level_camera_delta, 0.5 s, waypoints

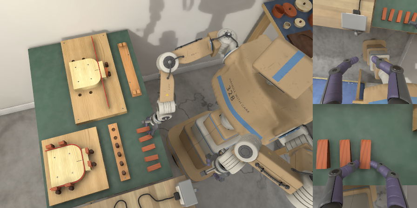R 30 1316 393, -33 94 -9, -25 0 97, 22, tips 0 -19 146, 0 19 146. L 291 994 127, 0 100 0, -45 0 89, 32, tips 0 24 146, 0 -24 147. Base. Camera 1327, 6 92 38, 100 -6 0

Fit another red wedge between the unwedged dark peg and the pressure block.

R494473509494514503483t500511496i500483494 L500500500500500500501t500501500i500500501 B500500500
